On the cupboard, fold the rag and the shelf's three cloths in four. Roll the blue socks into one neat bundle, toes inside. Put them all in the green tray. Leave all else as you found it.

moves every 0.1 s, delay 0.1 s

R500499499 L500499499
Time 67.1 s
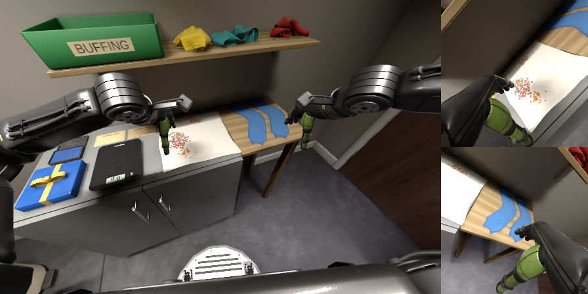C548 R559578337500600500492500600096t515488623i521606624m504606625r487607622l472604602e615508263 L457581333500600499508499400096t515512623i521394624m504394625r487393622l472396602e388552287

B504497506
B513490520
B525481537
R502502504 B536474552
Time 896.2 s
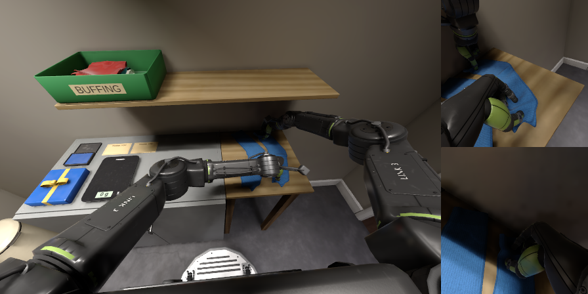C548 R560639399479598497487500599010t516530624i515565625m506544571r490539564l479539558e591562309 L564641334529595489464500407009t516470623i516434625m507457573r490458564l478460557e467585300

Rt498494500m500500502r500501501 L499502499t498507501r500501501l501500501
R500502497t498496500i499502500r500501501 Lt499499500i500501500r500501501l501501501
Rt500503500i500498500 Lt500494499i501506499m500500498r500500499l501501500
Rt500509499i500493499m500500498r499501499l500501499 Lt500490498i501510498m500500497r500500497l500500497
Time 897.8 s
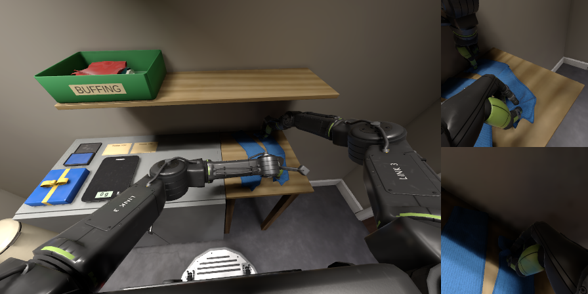C548 R560639399479598497487500599000t516537623i516557623m507544566r490541559l479540553e591562309 L564641335529595489464500407000t516462622i516442624m506456566r490458558l478459553e467585300

Rt499496501i499503501m500499503r500500502l501499502 L499502498t499505502i500498501m500501503r500500502l501501502
Rt499498501i499503501m499500506r500499506l501499505 Lt499503501m500500507r500501505l500501505
Rt500503500i500499500m500500504r500500504l500499503 Lt499498499i500503499m500500504r500501504l500500503
Rt500507498i501494498m500501499r500501499l500501499 L499502499t500493498i501508497m500499499r500500499l500499499
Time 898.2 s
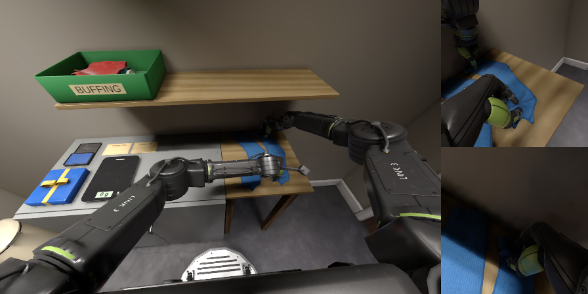C548 R560639399479598497487500599000t516536623i516559624m506543571r490540563l479539557e591562309 L564641334529595489464500407000t516463623i516439625m507457571r490459563l479461557e467585300

Rt500508498i501493498m500500497r500500497l501500497 Lm500500497
Rm500500497r500500497l501501498 L499501499m500500497
Rm500500497r500500497l500501498 Li501505499m500500497r499500497l501499498
Rt500506498m500500497l500500498 Lm500500497l501499498
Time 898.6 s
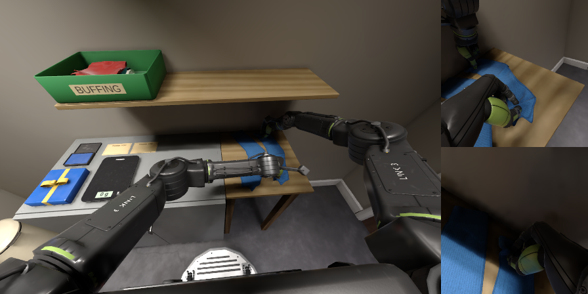C548 R560639399479598497487500599000t516539623i516555623m506544569r490541562l479540555e591562309 L564641334529595489464500407000t517459622i516443623m507456570r490459562l479460556e467585300

R500501498i501496499m500500497r500500497l500500498 Lm500500497r500500497l500500498
Rm500500497l500501498 Lt500496499i501506498m500500497r500499497l500500498
Rt500506498m500500497r500501498l500501498 Lt499496499m500500497l500500498
R499502499 L499502498r500499498l500499498
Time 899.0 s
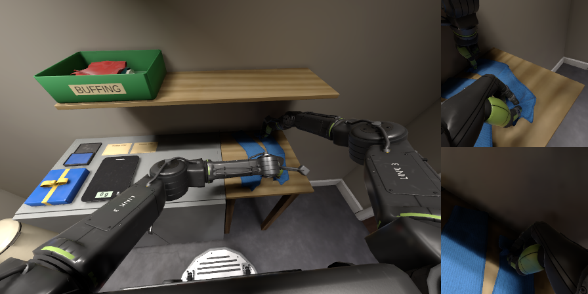C548 R560639399479598497487500599000t516539623i517555623m507544566r490541559l479540553e591562309 L564641334529595489464500407000t517459622i517443624m507456566r490459559l479459554e467585300

Rm500501498r499501498l500501499 Lm500499498r500499498
Rr499501499 L499501499
Li501507498
Rr500501499
Lt500495498
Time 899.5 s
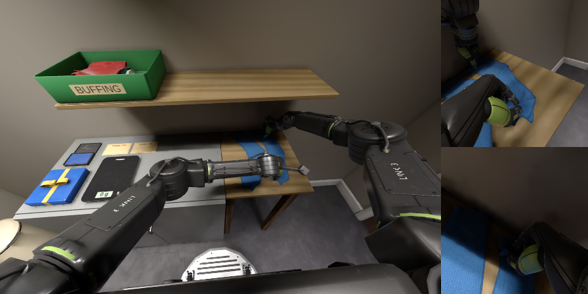C548 R560639399479598497487500599000t516539623i517555623m507545563r490543556l478542551e591562309 L564641335529595489464500407000t517459622i517443624m507455563r490457556l478458551e467585300

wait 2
R500500498 L500500499
R500499497 L500499499
R500496496 L500497500
R500494495 L500494501
R499491495 L500491501
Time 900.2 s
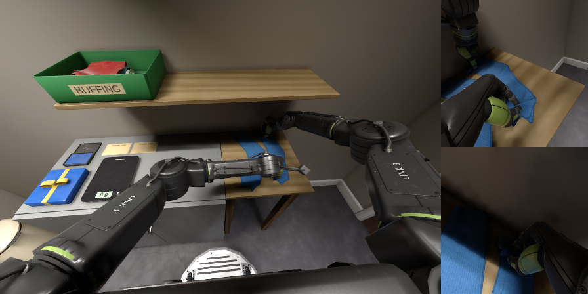C548 R560639398479598497487500599000t516539623i517555623m507545563r490543556l478542551e592561308 L564641334529595489464500407000t517459622i517443624m507455563r490457556l478458551e467585299

R498490496 L500490500
R499489496501500500500 L498489500501500499500
R498488495502500502500t500506498 L497488501
R497486496503500503500 L496486500502499499500
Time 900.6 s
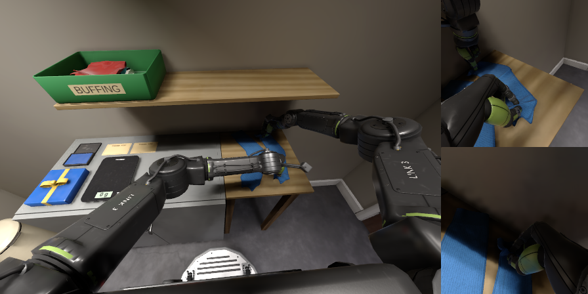C548 R560636397479598497487500599000t516540623i517555624m507545563r490543556l478542551e594557307 L564638335529595489464500407000t517459622i517444624m507455563r490457556l478458551e466583300

R496485496505500504500 L496485499503499499500
R495484495506500504500i500495498 L495485499503499499500
R495485494506499504500 L494484499504499499500
R494486495505499505500 L494485499504499498500
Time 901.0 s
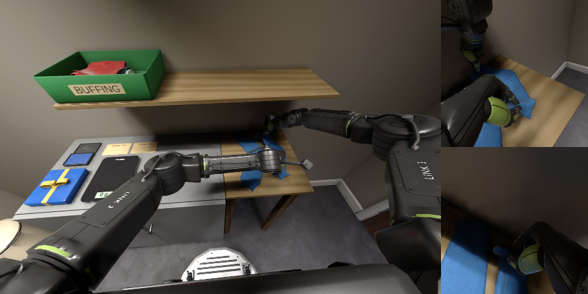C548 R559631396475597503487493599000t516540622i517555624m507545563r490543556l478542551e598554305 L563632336530595492465504406000t517459622i517444624m507455563r490457556l478458551e464582301

R495487496505500505500 L495487499503499498500e495493504
R496490497504500503500 L496491499e497494503
R497493497503500502500 L498494498501500500500
L498497498501500500500
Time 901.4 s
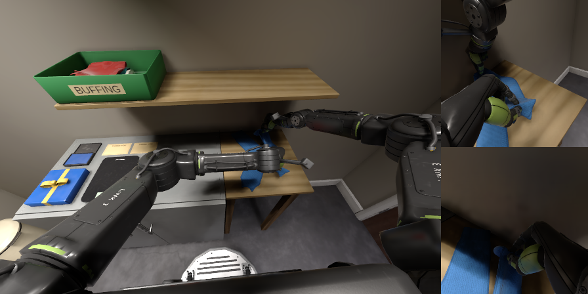C548 R557625395468594511487484598000t516540622i516555624m507545563r490543556l478542551e602552302 L561627336532595498467509406000t517459622i517443624m507455563r490457556l478458551e461580303

L499497499
hold
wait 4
R499498497
hold
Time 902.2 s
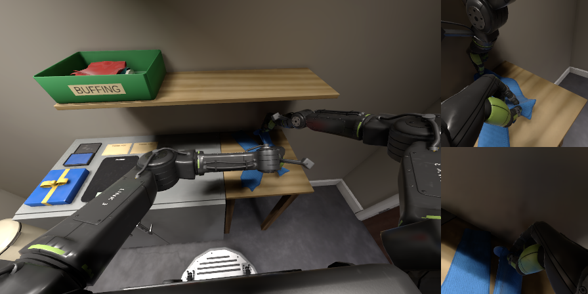C548 R556625395467594512487483598000t516540622i516555624m507545563r490543556l478542551e603552302 L561626336532595499467510406000t517459622i517443624m507455563r490457556l478458551e460580303

hold
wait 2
R498499498
Re501507499
Re504513496
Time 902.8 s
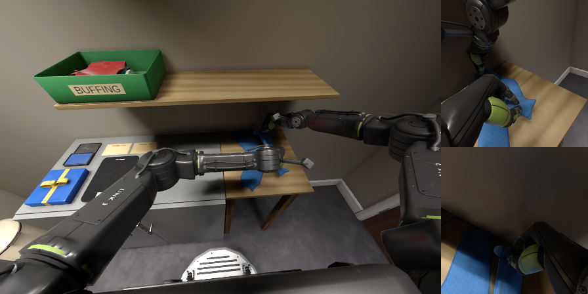C548 R556625394467594512487483598000t516540622i516555624m507545563r490543556l478542551e603552302 L561626336532595499466510406000t517459622i517443624m507455563r490457556l478458551e460580303

R499498498e505516495
Re504518496
Re503518496
R498498499e502518495
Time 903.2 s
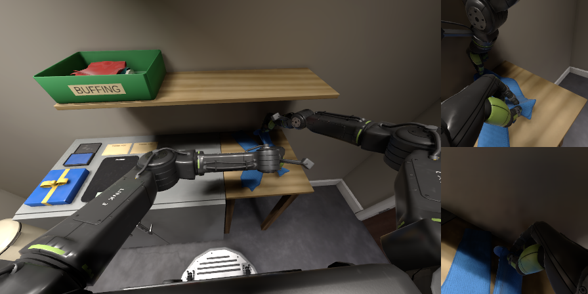C548 R556625394467594512487483598000t516540622i516555624m507545563r490543556l478542551e605557300 L561626336532595499467510406000t517459622i517443624m507455563r490457556l478458551e460580303

R498498499e501519496
Re501519495
Re500520495
Re499519495
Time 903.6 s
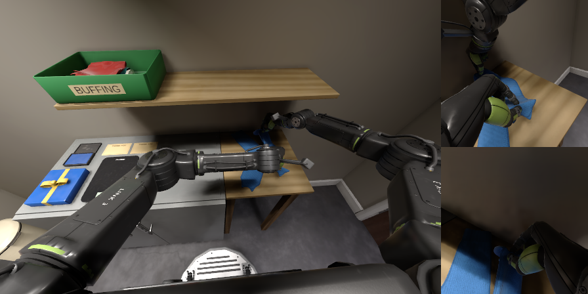C548 R556625394467594512487483598000t516540622i516555624m507545563r490543556l478542551e606565297 L561626336532595499467510406000t517459622i517443624m507455563r490457556l478458551e460580303

Re498518496
R498498499e497517496
R498497499501500500500e496516498
R499496500502500501500e498512496 L498497498
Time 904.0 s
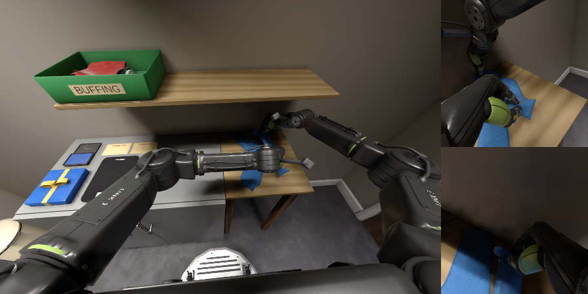C548 R556624394467594512487483598000t516540622i516555624m507545563r490543556l478542551e605573295 L561626336532595499466510406000t517459622i517443624m507455563r490457556l478458551e460580303

R498495500502499502500e498508498 L497495497
R497492501503499503500 L497492497
R496491502504500504500 L496490497
R495490502504500504500 L495490496
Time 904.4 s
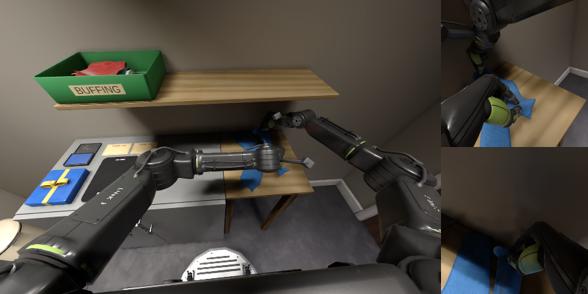C548 R555623395464592515487479597000t516540622i516555624m507545563r490543556l478542551e605577294 L560624335532595499467510406000t517459622i517443624m507455563r490457556l478458551e459579303

R495490501504499504500 L495491496
R495492500503499503500 L494493497
R494495499502499502500 L494495498
R492497499 L493497498
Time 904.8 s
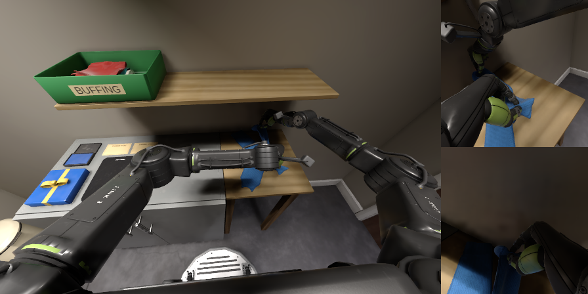C548 R553619396459589519487473595000t516540622i516555624m507545563r490543556l478542551e605577293 L558621334532595499467510406000t517459622i517443624m507455563r490457556l478458551e457578304

R491499499500500500500 L492499498
R490500498 L491500498
R489500498499500499500 L490501498
R488500498 L489501498499499500500
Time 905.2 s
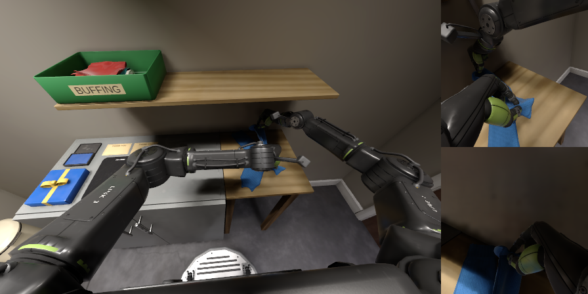C548 R550620396459589519487473595000t516540622i516555624m507545563r490543556l478542551e604578294 L554621334532595499467510406000t517459622i517443624m507455563r490457556l478458551e454578305

R487500498499501499500 L489501498
R488502497499501498500 L489502498
R487502498498500498500 L489503498499501501500
R487501498498500498500 L488503498
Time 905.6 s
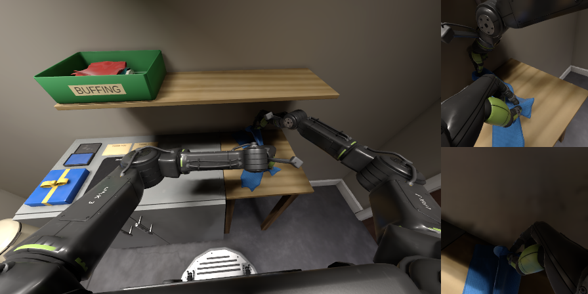C548 R546621396461590518487475596000t516540622i516555624m507545563r490543556l478542551e602578296 L551622334532595498467509406000t517459622i517443624m507455563r490457556l478458551e450580305

R488502498498501498500 L488502498499500500500e490499501
R488503498498501498500 L489503498e491499501
R488503498498500498500 L489503499499500500500
R489504498498500498500 L490504499
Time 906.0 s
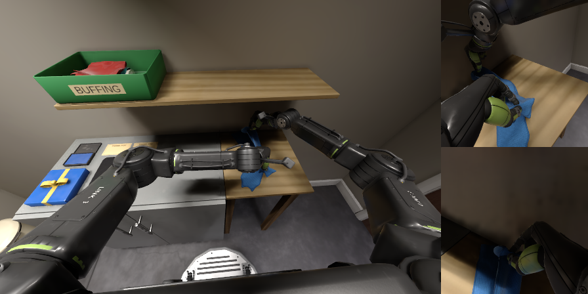C548 R540622396463592515487479597000t516540622i516555624m507545563r490543556l478542551e599579298 L545624333532595496467508406000t517459622i517443624m507455563r490457556l478458551e445579305

R489505497498500497500 L490506499499500501500
R489507497497500497500 L489508499498501501500
R488508497496500497500 L489509500498501501500
R488509496496501496500 L489510501498501500500
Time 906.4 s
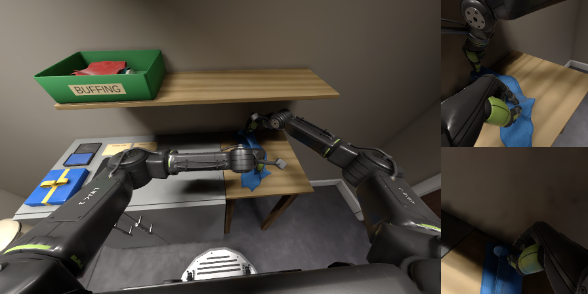C548 R536626395467594511487484598000t516540622i516555624m507545563r490543556l478542551e596580300 L541627333531595494466505406000t517459622i517443624m507455563r490457556l478458551e442581304

R488509496496501496500e489498508 L489511501498501500500
R489509496495500496500 L489510501498501501500
R490508497496500497500 L491509500
R491508497497500497500 L492509500499501500500
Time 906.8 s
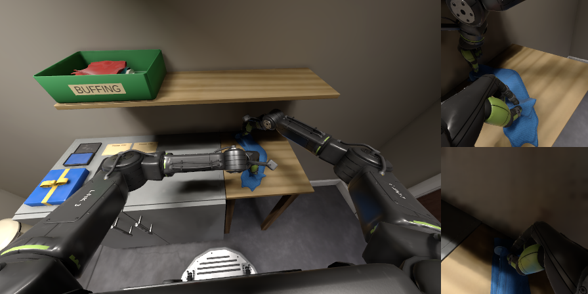C548 R531630393472596504486492599000t516540622i516555623m507545563r490543556l478542551e591579303 L537632334529595491465502407000t517459622i517444624m507455563r490457556l478458551e438582303

R493507497497500497500 L493507500499501500500
R495504497498500498500 L495504500
R497501498499500499500 L497502500499500501500
R498500498
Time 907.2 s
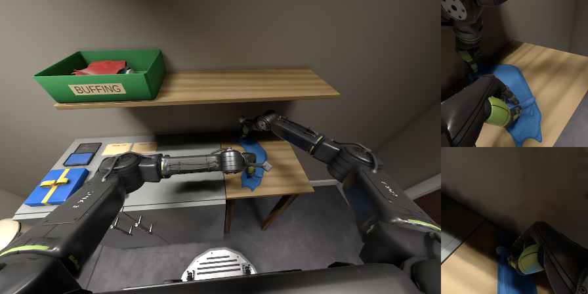C548 R529633392476597501486496599000t516540622i516555623m507545563r490543556l478542551e588580305 L534635334529595489464501407000t517459622i517444624m507455563r490457556l478458551e436584303

L499499499
hold
hold
R499496499501500501500 L499499499
R500493498503500502500 L499500499
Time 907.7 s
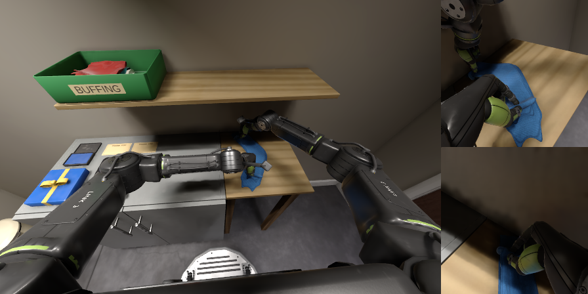C548 R529634392475597500486496599000t516540622i516555623m507545563r490543556l478542551e588580305 L534635334528595489464500407000t517459622i517444624m507455563r490457556l478458551e436583303

R501489498506500504500 L499502499
R500487498508500506500 L499503499
R500486497510500506500 L499504500501501499500
R500486497511499506500 L499504500
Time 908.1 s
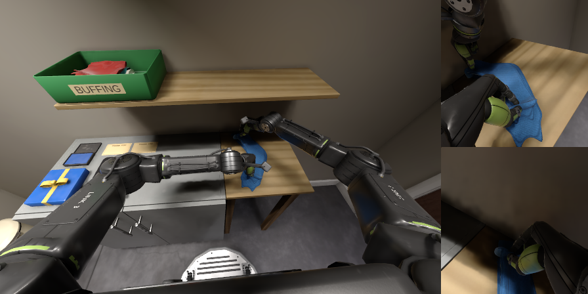C548 R529629392469595510487485598000t516540622i516555623m507545563r490543556l478542551e592581302 L534637334529595489464500407000t517459622i517444624m507455563r490457556l478458551e436584302

R500489497510499505500 L498504500
R499492498510500504500 L498503499
R498497500510500503500 L498503499e501498501
R497501502509499502500
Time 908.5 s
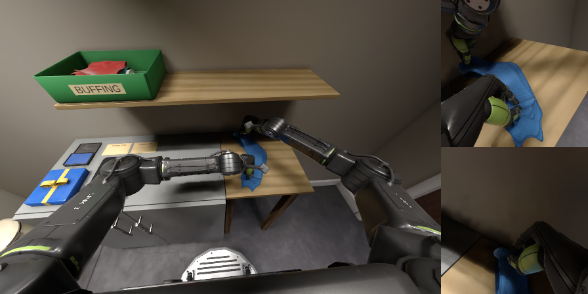C548 R529625393463589525488469594000t516540622i516555623m507545563r490543556l478542551e596584298 L534639334529595489463501407000t517459622i517444624m507455563r490457556l478458551e435585302

R496504504509499502500 L499499500
R496505505509500502500
R496504504507501501500
R497502502505500500500
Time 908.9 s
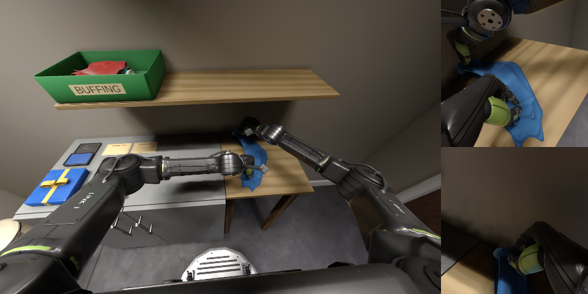C548 R528627395461585536488457589000t516540622i516556624m507545563r490543556l478542551e595590295 L534639335529595489463501407000t517459622i517444624m507455563r490457556l478458551e435585302

R498500501503500500500
hold
hold
hold
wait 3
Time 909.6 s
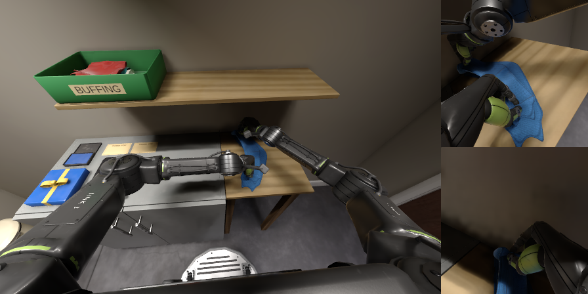C548 R527628396460583539489454588000t516540622i516556624m507545563r490543556l478542551e593593294 L534639335529595489463501407000t517459622i517444624m507455563r490457556l478458551e435585302

R499498500
hold
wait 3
R499501499
R499504500500500499500
